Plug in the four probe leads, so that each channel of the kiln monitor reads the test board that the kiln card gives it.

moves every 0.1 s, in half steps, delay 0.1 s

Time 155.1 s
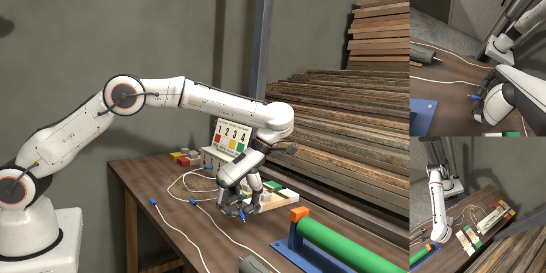C514 R528603438514599502402514485000t524551654i526579657m509564589r486561580l469559572e449521434

R510480554549528495500t502509496i502491495
R515478553550528493500
R519476551548528493500
R523478550548530493500
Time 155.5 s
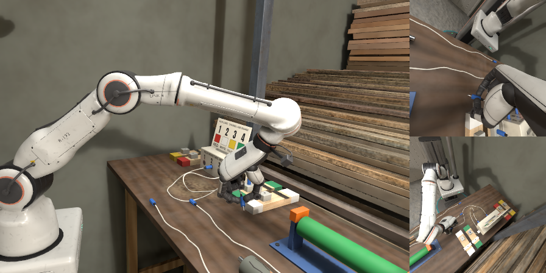C514 R532598453523591535403518515000t525551654i526579657m509564589r486561580l469559572e448518427

R525476548548532493500
R528476542546532490500
R533476537546532490500
R536478531546532490500
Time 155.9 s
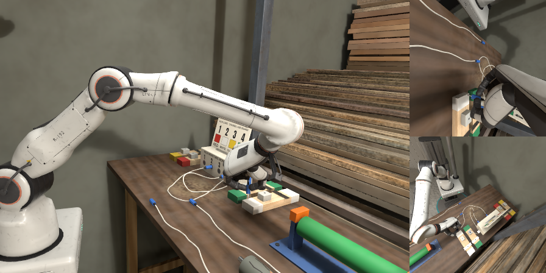C514 R539593465538575555410514542000t525551654i526579657m509564589r486561580l469559572e445516423

R539480526544534490500
R538484520542534490500
R534496513540532490500
R530506504534528491500
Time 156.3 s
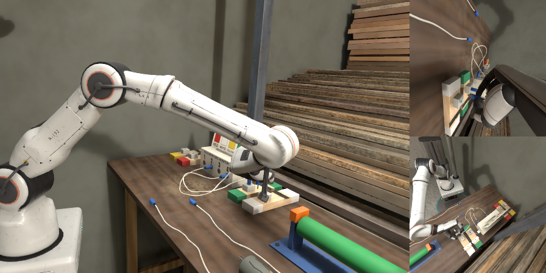C514 R549588471556553564424502565000t525551654i526579657m509564589r486561580l469559572e443514420

R518512499523520493500
R508512499513512496500
hold
R500502500
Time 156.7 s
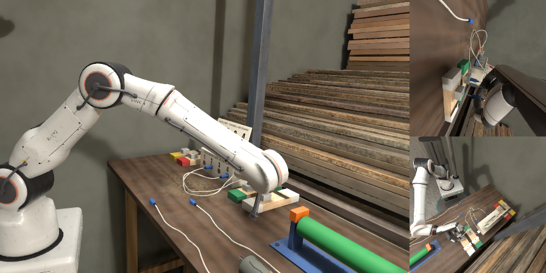C514 R553590471566541563433494574000t525551654i526579657m509564589r486561580l469559572e444515419

Rt501506498i501494497
Rt500504499i500496498
hold
Rt501505498i501495498m500500501r500500501l501500501
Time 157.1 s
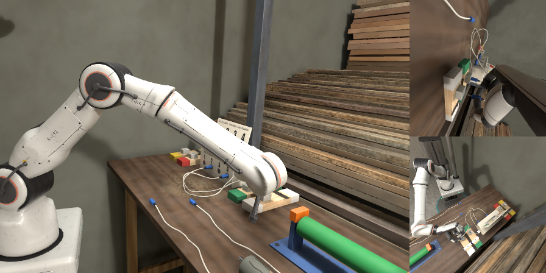C514 R553590471566541563433494574000t525551655i526579657m509564589r486561580l469559572e444515419

R498500500502500502500t502508497i502492496l501499501
R496504499504500503500t502509496i502491495
R496506499504500503500r499500499
R498506500504500503500t501509496i501491495m500500499l500501499
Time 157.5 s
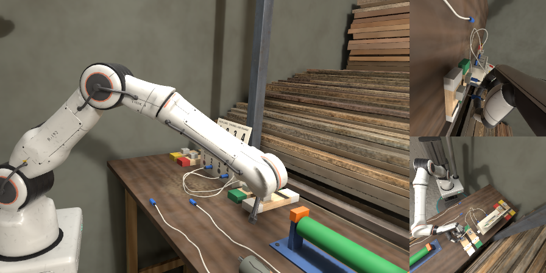C514 R553591471566541563433493574000t525551654i527579657m509564590r486561581l469559573e444515418

R498506500502500502500
R498508498
R498506500
R498506500
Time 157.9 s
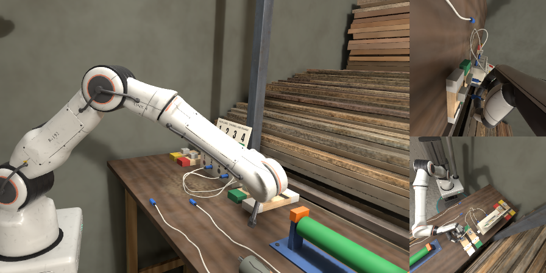C514 R553593471565541564433491574000t525551654i526579657m509564589r485561580l469560572e445516418

R498506500
R498506500
R498506500t502511495i502489494
Rt502509496i502491495r500501499
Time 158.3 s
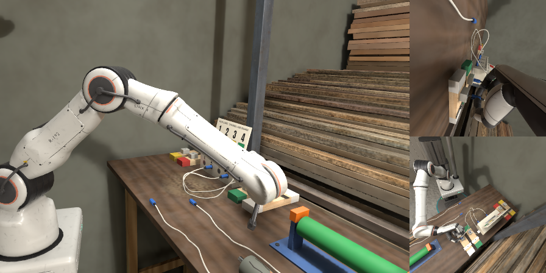C514 R553594471565541564433490574000t524551654i526579657m509564589r485561580l469560572e446517418

Rt502511495i502489494
Rt503513494i503487493
Rt503516493i503485492
R498504500t504521490i504480489
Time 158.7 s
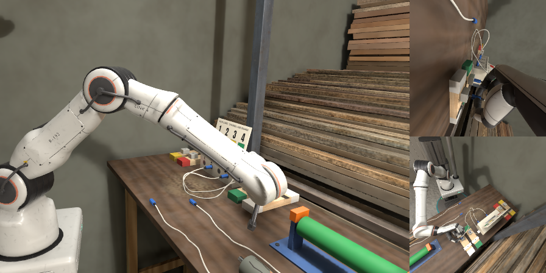C514 R553594471565541564433490574000t524552654i526579657m509564589r485561579l469560572e446517418

R498506500t504523488i504478486
R498508500
R498508500
R498510500
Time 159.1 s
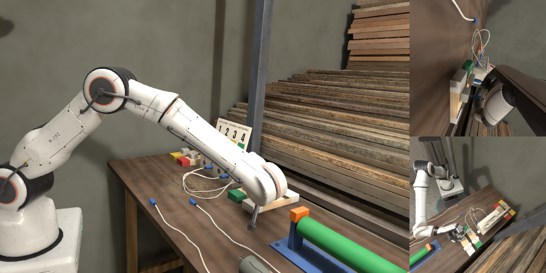C514 R553595471565541564433491574000t524552654i526579657m509564589r485561579l469560572e446517418

R496508499
R496510499
R498512500
R498514500
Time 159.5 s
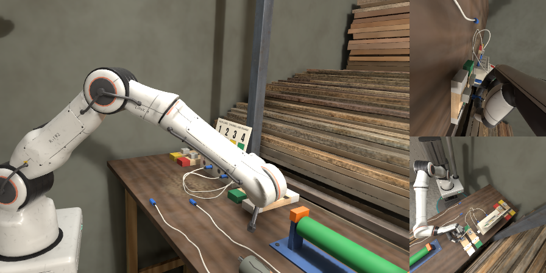C514 R553595471565541564433491574000t524552654i526579657m509564589r485561579l469560572e447517418

R498516500
R496518499
R496520499
R498524500
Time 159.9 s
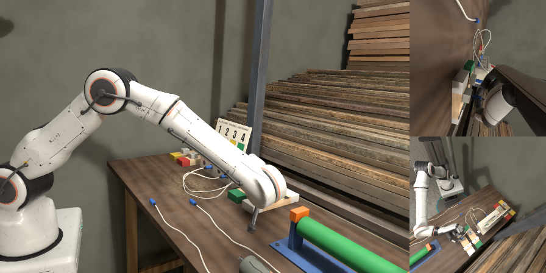C514 R553596471565541564433491574000t522552654i526579657m509564589r485561579l469560572e447518418

R498526500
R498520498
R496518497
hold
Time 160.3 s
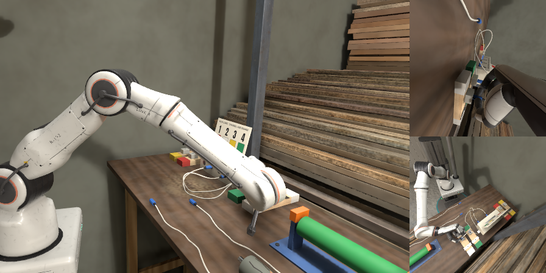C514 R553598471565541564433491574000t522553654i526579657m509564589r485561579l469560572e447518418

hold
R498506498
R498494498t504517492i503482490
R498492498t501506497i501494497
Rt498499500i498500500
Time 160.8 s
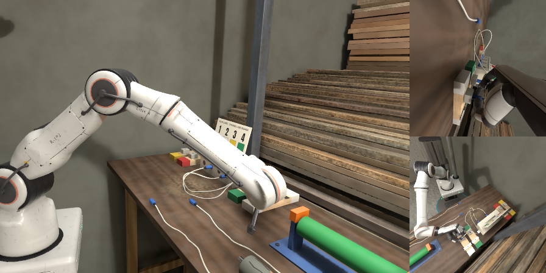C514 R553597472565542564433491574000t524552655i532579658m509564589r485561579l469560572e447518418

Rt498499499i493501499
Rt500497499i498502499
Ri499502499
Rt500494500i499507499m500499502r500499502l500499502
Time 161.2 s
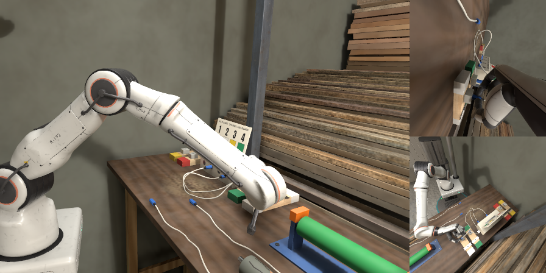C514 R553597471565541564433491574001t522551654i526581657m509564589r485561579l469560572e447518418

Rt501496501i499507500m500499508
Rt502497501i499505500m500497511r500497508l501497507
Ri500501500m500498510r500498505l502496506
R496498499t502498500i500501500m499500508r500498509l501498507
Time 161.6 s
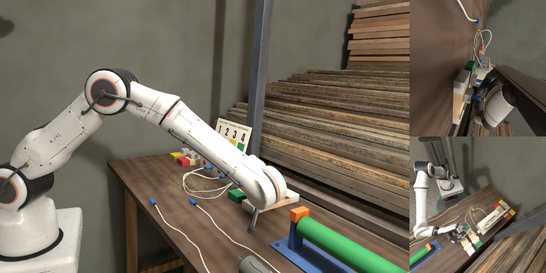C514 R553597471565541564433491574007t523546655i525588657m509561600r486558586l469556578e447518418

R491494495m500500503r500499507l500500504
R488486488i500502500m500501503r500499506l500501504
R482480483t500497500i500502499m500500502r500500503
R482478483l501500502
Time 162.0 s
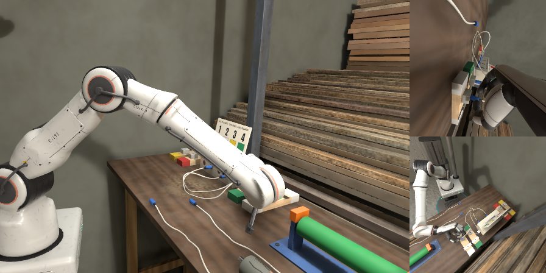C514 R551595469565541564433491574011t525544654i525590657m509561604r486557593l469556583e444516417

R487486490r500500501l501499501
Rl501499501
R498500500
hold
Rt500499500i499501500
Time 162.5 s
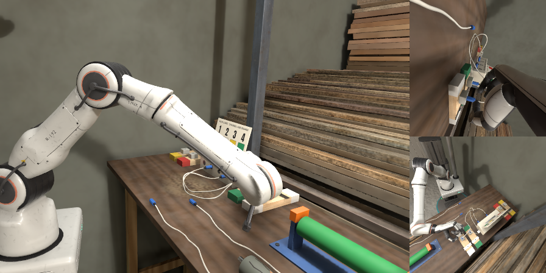C514 R549593468565541564433491574013t524542654i525591656m509561605r486557594l470555584e443514417

R494492497499500496500
R487484494497498492500
R477474489495494481500i500501500
R471472488490492468500t500499500
R469476490488488458500
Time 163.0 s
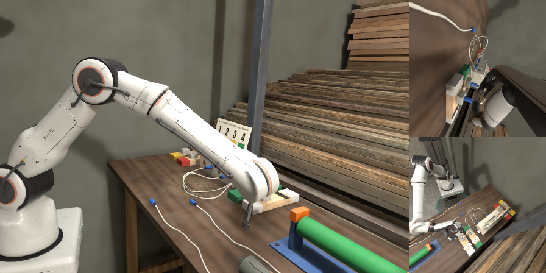C514 R546589466567536564431500572015t524541654i524592656m509561605r486557594l470555584e438510417

R469480491486486454500i500501500
R469486491484486453500
R469488491484484453500t500499500
R471492492484484453500
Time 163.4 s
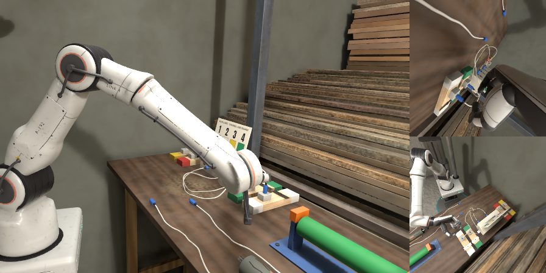C514 R540585464571519568430533564016t524540654i524593656m509561605r486557594l470555584e429504417

R471494492484482453500
R471494494484482453500
R473494494484482453500t500499500i500501500
R472496496484482453500
